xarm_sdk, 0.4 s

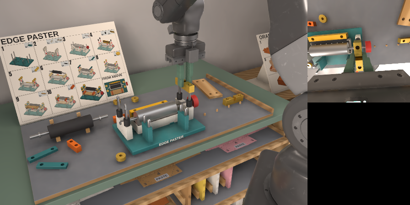R 431 -240 964, 1 0 -100, -54 -84 0, 18. Base. Camera 122 483 1319, 44 -76 -48, -87 -49 -4
arm.set_servo_cartesian([430.7, -240.2, 964.0, -179.9, -0.3, -33.0])
arm.set_gripper_position(137)
base.move(0.0, 0.0, 0.0)

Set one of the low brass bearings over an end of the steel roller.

arm.set_servo_cartesian([429.9, -240.3, 960.3, -179.9, -0.3, -33.0])
arm.set_gripper_position(0)
